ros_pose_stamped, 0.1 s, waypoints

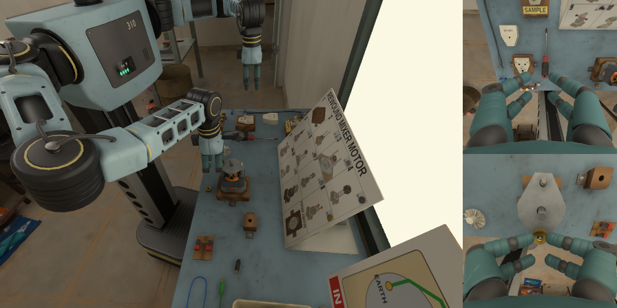R 377 -85 131, 0 0 -100, 33 -95 0, 13, tips 19 -14 108, 19 15 108, -19 15 109, -19 -15 109. L 403 229 251, 0 0 -100, 25 -97 0, 25, tips 19 21 131, 19 -21 131, -19 -21 131, -19 21 131. Base. Camera 611 -478 619, -29 65 -70, 94 34 -7
right_pose: {position: {x: 0.3769, y: -0.0850, z: 0.1308}, orientation: {x: -0.986, y: -0.165, z: -0.002, w: 0.002}}
right_gripper: {position: 0.0131}
right_thumb: {thumb_x: 0.0185, thumb_y: -0.0144, thumb_z: 0.1084}
right_index: {index_x: 0.0186, index_y: 0.0149, index_z: 0.1082}
right_middle: {middle_x: -0.0186, middle_y: 0.0145, middle_z: 0.1088}
right_ring: {ring_x: -0.0186, ring_y: -0.0145, ring_z: 0.1089}
left_pose: {position: {x: 0.4029, y: 0.2291, z: 0.2505}, orientation: {x: -0.992, y: -0.124, z: 0.000, w: 0.001}}
left_gripper: {position: 0.0250}
left_thumb: {thumb_x: 0.0186, thumb_y: 0.0206, thumb_z: 0.1308}
left_index: {index_x: 0.0186, index_y: -0.0207, index_z: 0.1309}
left_middle: {middle_x: -0.0186, middle_y: -0.0208, middle_z: 0.1311}
left_ring: {ring_x: -0.0186, ring_y: 0.0210, ring_z: 0.1308}
base: {forward: 0.0000, left: 0.0000, turn_left: 0.000}

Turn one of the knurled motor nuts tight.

right_pose: {position: {x: 0.3788, y: -0.0691, z: 0.1266}, orientation: {x: -0.961, y: 0.276, z: -0.001, w: 0.000}}
right_gripper: {position: 0.0137}
right_thumb: {thumb_x: 0.0185, thumb_y: -0.0154, thumb_z: 0.1103}
right_index: {index_x: 0.0186, index_y: 0.0149, index_z: 0.1089}
right_middle: {middle_x: -0.0186, middle_y: 0.0143, middle_z: 0.1080}
right_ring: {ring_x: -0.0186, ring_y: -0.0148, ring_z: 0.1081}
left_pose: {position: {x: 0.4035, y: 0.2284, z: 0.2505}, orientation: {x: -0.993, y: -0.122, z: 0.000, w: 0.004}}
left_thumb: {thumb_x: 0.0186, thumb_y: 0.0208, thumb_z: 0.1308}
left_index: {index_x: 0.0186, index_y: -0.0202, index_z: 0.1314}
left_middle: {middle_x: -0.0186, middle_y: -0.0203, middle_z: 0.1310}
left_ring: {ring_x: -0.0186, ring_y: 0.0203, ring_z: 0.1313}
base: {forward: -0.0004, left: -0.0003, turn_left: 0.000}
